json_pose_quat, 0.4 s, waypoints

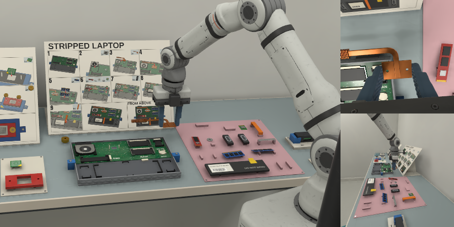R 643 123 72, 0 0 -100, -25 -97 0, 43. Base. Camera -715 975 923, 75 -47 -46, -49 -87 8
{"arm": {"position": [0.643, 0.123, 0.072], "rotation": [0.001, 0.992, -0.127, 0.000], "gripper": 0.043}, "base": [0.000, 0.000, 0.000]}

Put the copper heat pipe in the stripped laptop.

{"arm": {"position": [0.647, 0.271, 0.058], "rotation": [-0.002, 0.992, -0.127, 0.001], "gripper": 0.033}}
